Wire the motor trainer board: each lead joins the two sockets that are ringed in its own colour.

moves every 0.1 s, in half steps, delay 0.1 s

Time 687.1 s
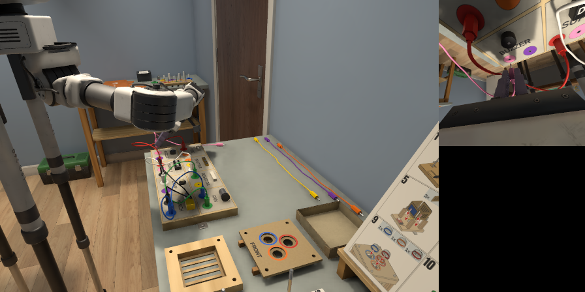C525 R438605482438579498503500400012e463545395

R500510502
R498512500
R498512500e498514498
R500512500
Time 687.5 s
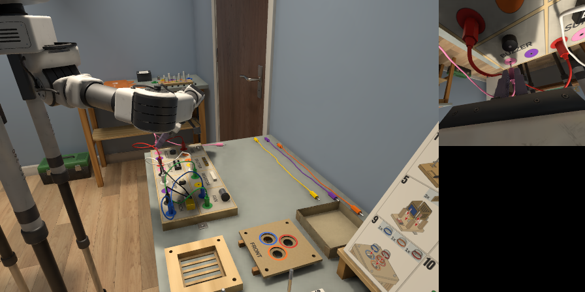C525 R438607482438579498503500400012e463547395

R502512500
R500516500
R498516500
R498514500
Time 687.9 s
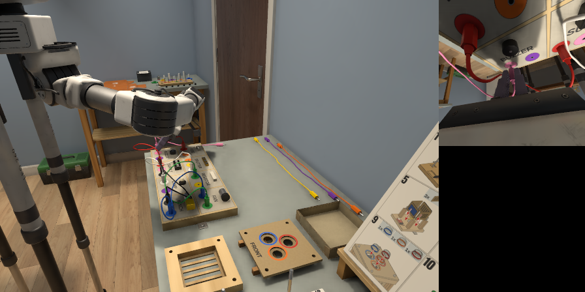C525 R438610482438579498503500400012e463548395

R498514500
R498518500
R498520500
R498520500
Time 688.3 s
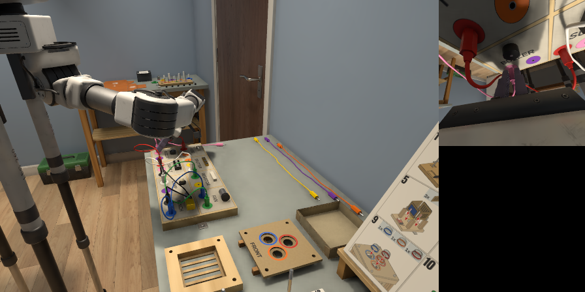C525 R438611482438578498503500400012e463549396

R498524500
R500500500500500500500
R500498500500500498500
hold
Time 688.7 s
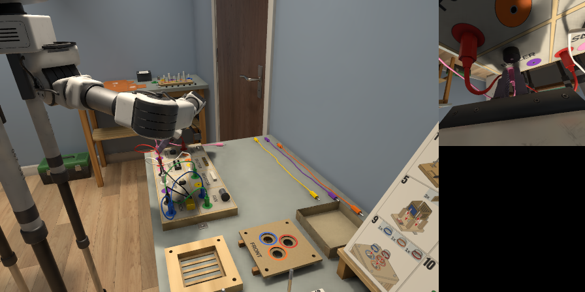C525 R438612482437578498503500400012e463549396

hold
hold
hold
R500498500500500498500
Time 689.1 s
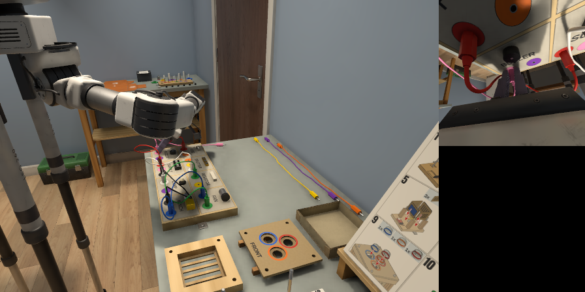C525 R438612482438578498503500400012e463549396

R500500500
hold
hold
R500500500500500500515
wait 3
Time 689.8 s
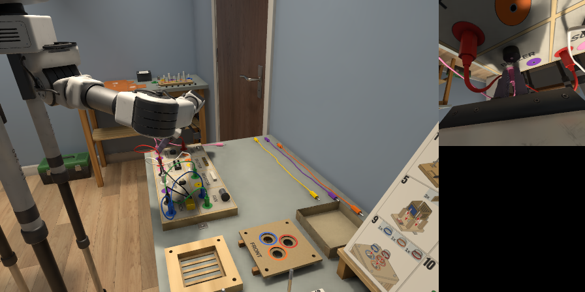C525 R438612482438579498503500400012e463549396

hold
hold
R502488500
R508464502
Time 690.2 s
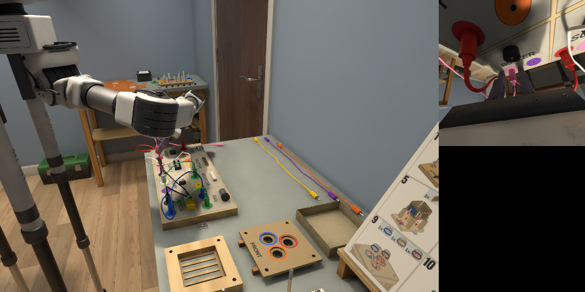C525 R438611482438579498503500400027e463548396

R518440503500502494500
R526422505501504482500
R530416507501506470500
R535420510500508464500e494424494
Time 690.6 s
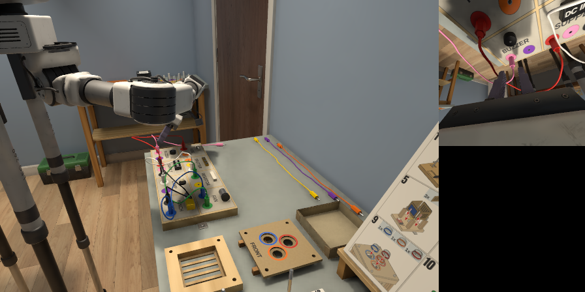C525 R443596483448586500501500400027e463537394

R541432514500508462500e494430502
R547440518500508462500e494430506
R551448522498508462500e497430514
R555456525498508460500e499436524
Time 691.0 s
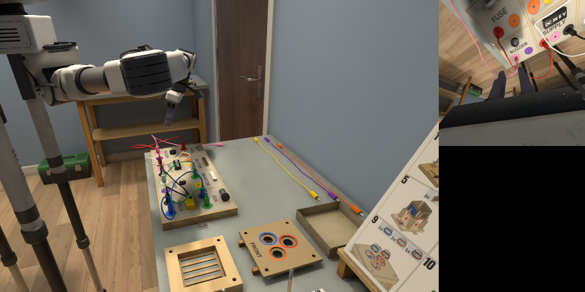C525 R452583486473596501495500400027e462522396

R559468527496508460500
R563476529496508460500
R565486531496508460500
R566496533496508460500e516486541
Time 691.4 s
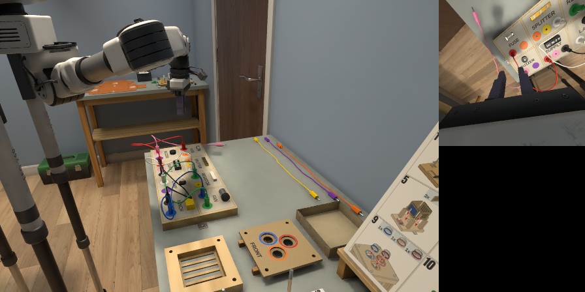C525 R465578492502600499489499401027e462510403

R566508535496508462500e524508545
R564516535496508462500e522502551
R562524533494508460500e519490557
R556532531494508460500e523508559
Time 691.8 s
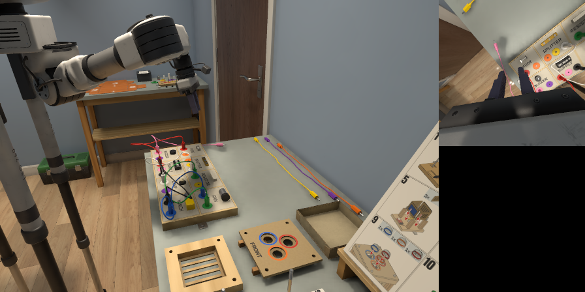C525 R478581499529596495483500401027e467510414

R551542530492508460500e529530561
R547550526492508460500e527530567
R539556524492508460500
R531560521492508460500
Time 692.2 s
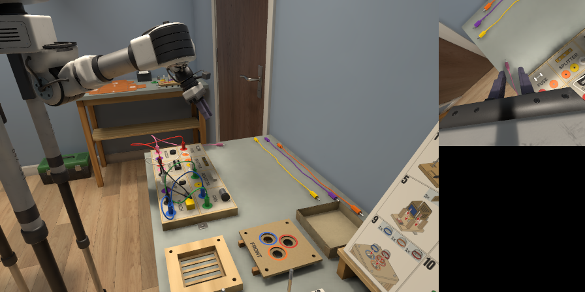C525 R488590505553584488477500403027e472515428

R525564515490508460500
R519568511490506460500e510526594
R512568509490506466500e506528590
R506564506493504478500e505540566
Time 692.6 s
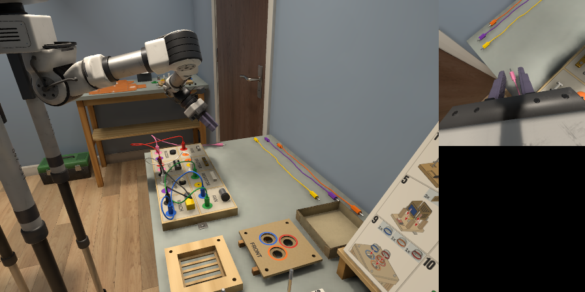C525 R493604508573565479472500404027e474521446

R502556502498502490500
R500542500500500496500
R500526500
R500514500
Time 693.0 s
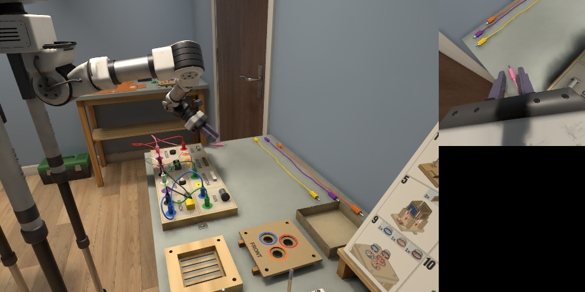C525 R493613508576561477471500404027e475528451

R500506500
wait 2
R500500500
R504502500
R508506500
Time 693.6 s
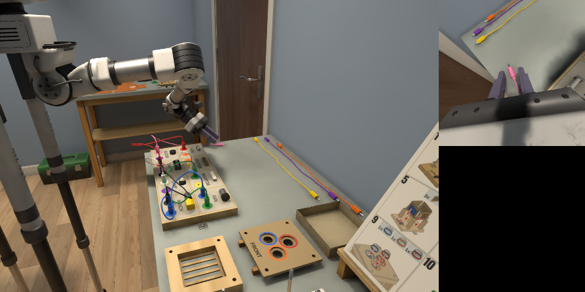C525 R493614508575562478471500404027e475529451

R510508500
R508510498
R506510498
R504510498
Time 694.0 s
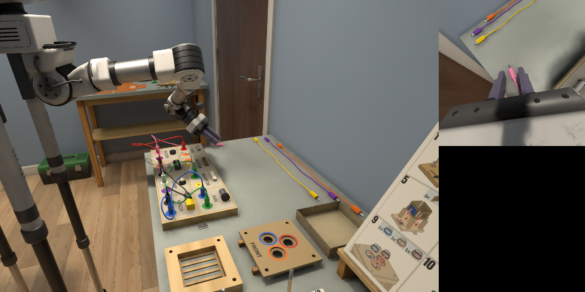C525 R495616508575562477471500404027e475530451

R504510500
R504512500
R502512500
R500512500
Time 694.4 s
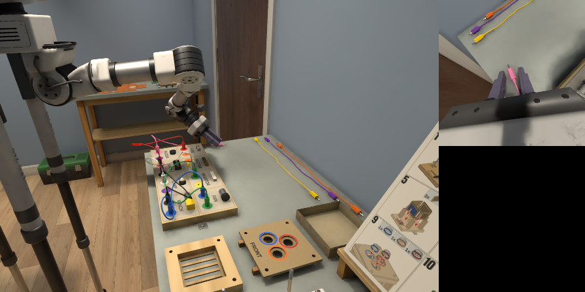C525 R496618508575562478471500404027e475531451

R500512500
R500500500
hold
hold
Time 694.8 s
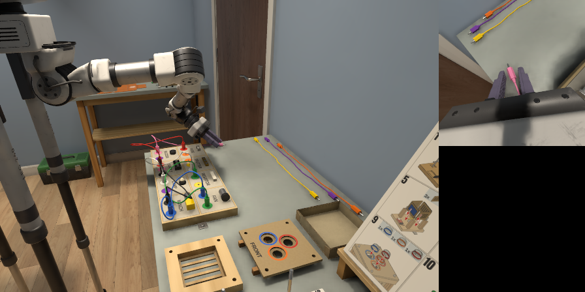C525 R496618508576561478471500404027e475531451

hold
hold
hold
R500500500500500500473
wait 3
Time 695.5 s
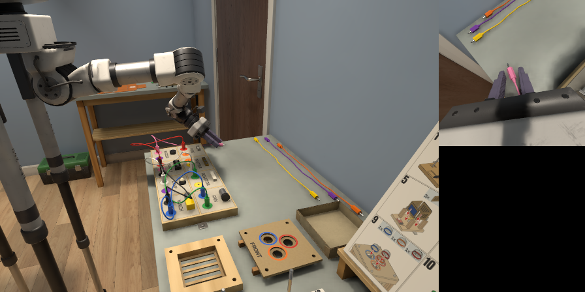C525 R496618508575562478471500404019e475531451

hold
hold
R500498500
R500478498
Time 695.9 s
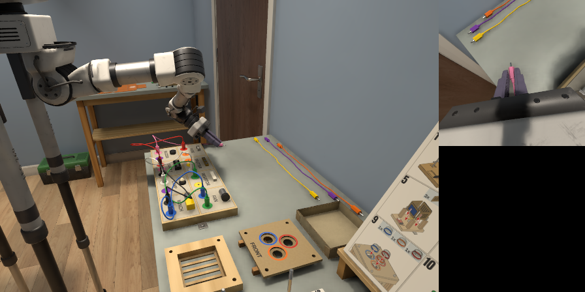C525 R496618508575562478471500404012e475531451

R498452494500500502500
R493430488503496512500
R489420482505492524500
R483418475507488532500
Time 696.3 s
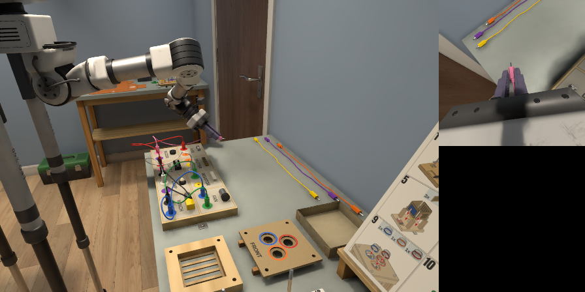C525 R494606506571568481474500403012e474521442

R477422469508486536500
R470430461508486538500e474472379
R466432456508486538500e470492377
R460438448506486538500e463492384
